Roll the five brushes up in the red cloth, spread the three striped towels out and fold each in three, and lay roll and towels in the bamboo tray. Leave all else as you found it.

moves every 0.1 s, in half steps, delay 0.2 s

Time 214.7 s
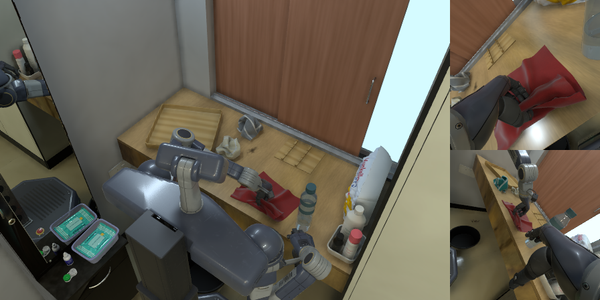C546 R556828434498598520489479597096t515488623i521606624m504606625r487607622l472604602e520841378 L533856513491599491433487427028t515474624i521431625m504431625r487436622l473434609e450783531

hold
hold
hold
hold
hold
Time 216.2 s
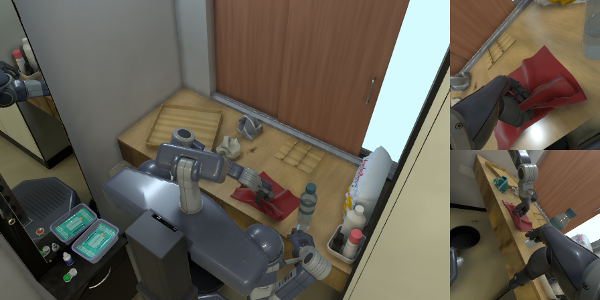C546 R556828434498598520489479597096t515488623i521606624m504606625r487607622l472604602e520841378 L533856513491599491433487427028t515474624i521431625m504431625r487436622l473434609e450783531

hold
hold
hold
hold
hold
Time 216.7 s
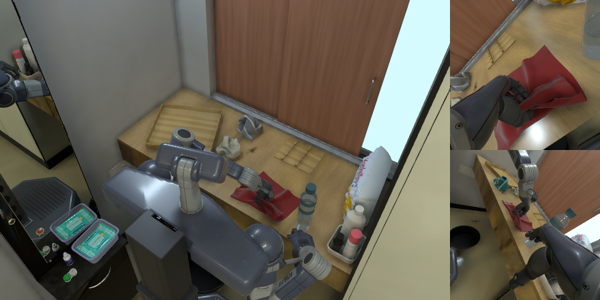C546 R556828434498598520489479597096t515488623i521606624m504606625r487607622l472604602e520841378 L533856513491599491433487427028t515474624i521431625m504431625r487436622l473434609e450783531

hold
hold
hold
hold
hold
hold
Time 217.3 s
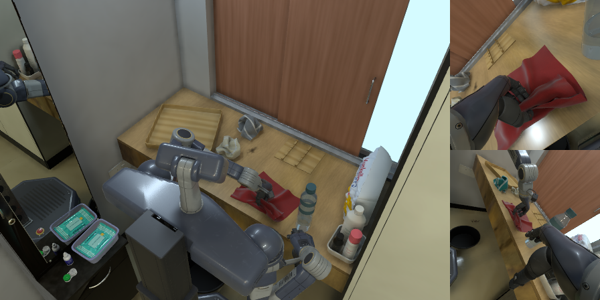C546 R556828434498598520489479597096t515488623i521606624m504606625r487607622l472604602e520841378 L533856513491599491433487427028t515474624i521431625m504431625r487436622l473434609e450783531

hold
hold
hold
hold
hold
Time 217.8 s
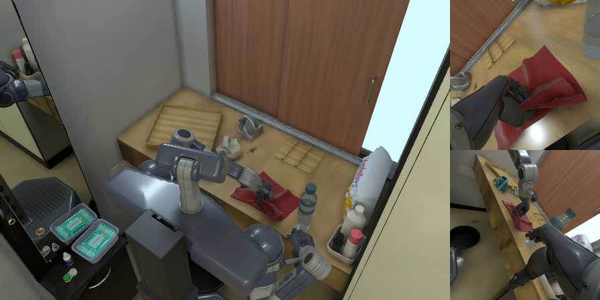C546 R556828434498598520489479597096t515488623i521606624m504606625r487607622l472604602e520841378 L533856513491599491433487427028t515474624i521431625m504431625r487436622l473434609e450783531

hold
hold
hold
L497498500490500509500r500499500
L497492500481500517500t501502500i500499500m500499500r500496500l500496500
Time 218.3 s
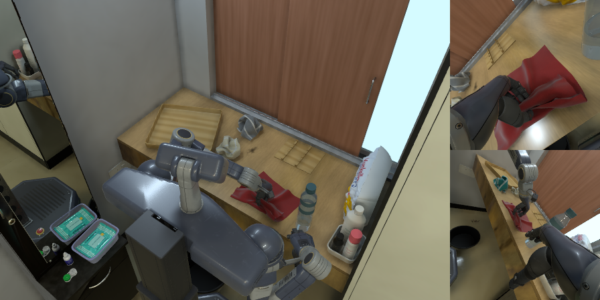C546 R556828434498598520489479597096t515488623i521606624m504606625r487607622l472604602e520841378 L533856513491599491433487427028t514474624i521431625m504431625r487436622l473434609e450783531

L499492499482500516500t500507500i500494500m500494500r500490500l500489500
L499494496488500511500t500505500i500496500m500496500l500491500
L495496491497500503500t500511500i500490500m500490500r500489500l500487500
L492498491504500496500t500504500i500497500m500497500r500495500l500495500e499494501
L492502491512500489500t500511500i500490500m500490500r500489500l500489500e491496502
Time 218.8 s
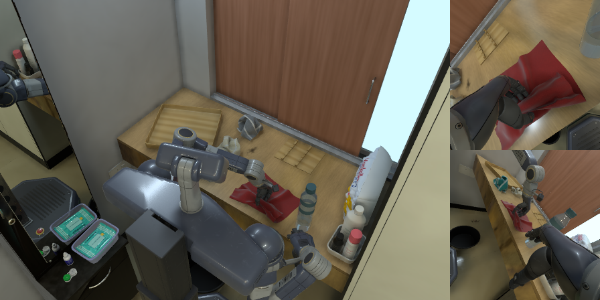C546 R556828434498598520489479597096t515488623i521606624m504606625r487607622l472604602e520841378 L533855512480596479435471430040t515480624i521425625m504425625r487426622l472423610e452782531

L492504491516500485500t500503500i500498500m500498500r500496500l500498500e489502502
L491506490516500485500t500510500i500491500m500491500r500490500l501494500
L492506491516500485500
L495502494510500491500
Ll500497499
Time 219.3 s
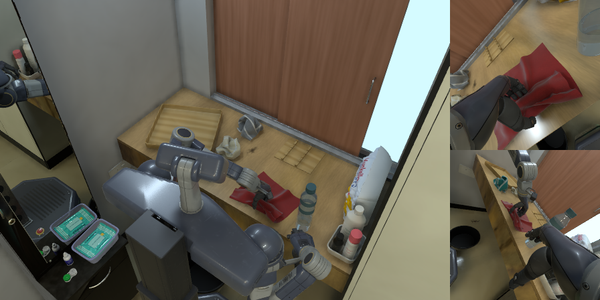C546 R556828434498598521489479597096t515488623i521606624m504606625r487607622l472604602e520841378 L531856510492599492433489427063t515492624i521414625m504414625r487414622l473413610e449783531

L499500499
hold
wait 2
L496500496501502499500i500499500m500499500
L493500493t500501500i500498500m500498500r500499500l499497499
L492500491500502497500
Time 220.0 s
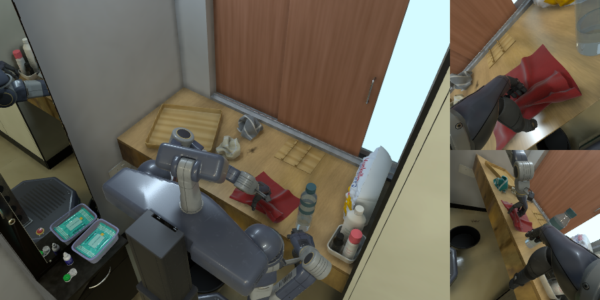C546 R556828434498598520489479597096t515488623i521606624m504606625r487607622l472604602e520841378 L531856510493600494432491427067t515494624i521413625m504413625r487412622l473411609e449783531

L492500491501502499500r500498500
L492500491501502499500
L493500490503502497500t500501500i500499500m500499500
L493500490503502497500l500498499
L493500490501502499500
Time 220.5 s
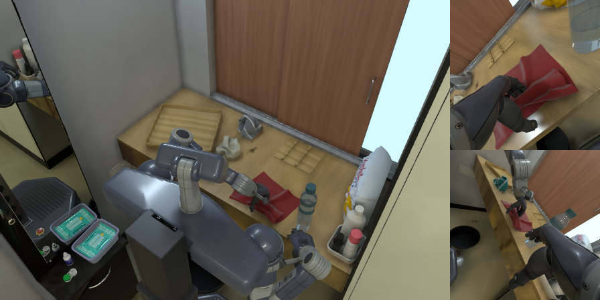C546 R556828434498598520489479597096t515488623i521606624m504606625r487607622l472604602e520841378 L529857508495600495431493428069t515495624i521411625m504411625r487410622l472410609e448784531

L493500493501502499500
L493500493501502499500t500499500i500501500r500503500l499500500
L495500494501504499500t501494500i500504500m500502500r500506500l499502500
L496500496t501489500i500507500m500503500l499502500e499494501
Lt501500500i500501500m500502500r500499500l500496499
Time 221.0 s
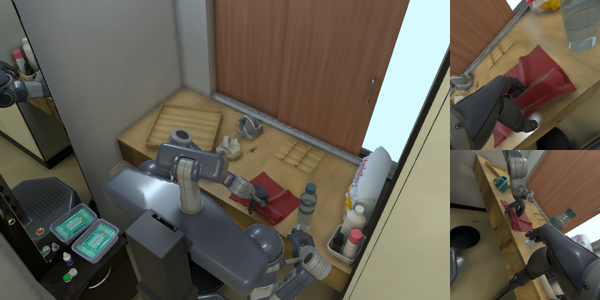C546 R556828434498598520489479597096t515488623i521606624m504606625r487607622l472604602e520841378 L528857506497600497429495430071t515496624i521410625m504410625r487411622l473413610e447785531

Lt500504500i500499500l500495499
Ll500494498
hold
hold
L501494501t500502500i500498500m500497500r500498500l500498499
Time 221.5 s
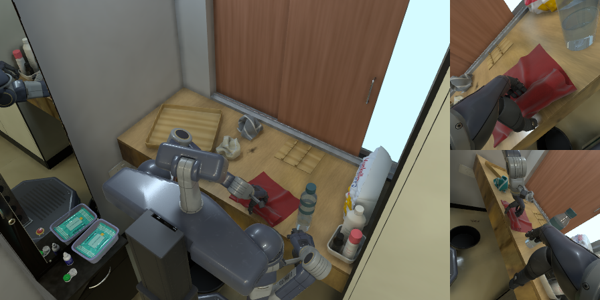C546 R556828434498598520489479597096t515488623i521606624m504606625r487607622l472604602e520841379 L528857506497600497428496430066t515494624i521412625m504412625r487412622l473411609e447784531

L504486507499500501500l500498499
L505468509500500500500
L505452512501502499500t500495500i500505500m500505500r501504500l500507501
L502456523503508497500t500488500i500513500m500512500r501512500l500516501e481464509
R496500504t500504501i500496501m500496500r500496500l500497502 L497466538504516496500t500488500i500513500m500512500
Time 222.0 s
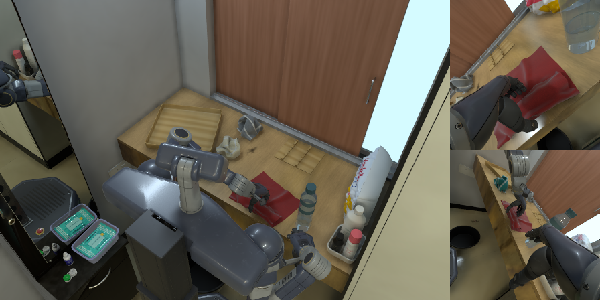C546 R556828434498598520489479597096t515488623i521606624m504606625r487607622l472604602e520841379 L529852507497600497428496431071t515496624i521411625m504410625r487410622l473409608e446781532

R486502526500504500500t500512501i500488501m500488500r500488500l500491505e496500498 L495470542503520494500t500489500i500511500m500512500r500512500l500505500
R478506550499508499500t500511501i500488501m500488500r500488500e494498484 L495474545503520494500t500497500i500505500m500504500r500505500l500502500
R474506561499510499500t500513500i500488500m500488500r500488500l501491504e501494477 L500488551503522497500t500498500i500503500m500504500r500504500
R473506562500512500500t500512500i500489500m500488500r500488500l501490503e506496489 L507500556500522500500t500501500i500499500m500499500
R473508562500512500500t500512500i500489500m500488500r500488500l501490502e507500505 L511506560500522500500t500496499i500502500m500501500
